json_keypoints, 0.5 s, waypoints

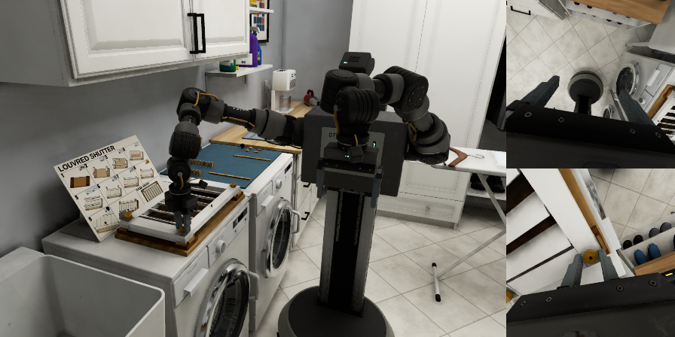R 517 -465 83, 0 0 -100, 25 97 0, 31. L 606 60 336, 0 0 -100, 0 -100 0, 110. Base. Camera 1359 151 692, -85 -37 -37, -40 92 0
{"right": {"points": [516.3, -465.0, 203.0, 510.1, -490.1, 83.1, 523.1, -440.6, 83.0]}, "left": {"points": [605.8, 59.9, 455.9, 605.8, -5.1, 335.9, 605.8, 124.9, 335.9]}, "base": [0.0, 0.0, 0.000]}

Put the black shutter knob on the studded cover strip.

{"right": {"points": [516.2, -464.8, 238.5, 510.0, -489.9, 118.6, 522.9, -440.4, 118.5]}, "left": {"points": [605.6, 59.6, 456.0, 605.6, -5.3, 336.0, 605.6, 124.7, 336.1]}, "base": [0.1, 0.0, 0.000]}
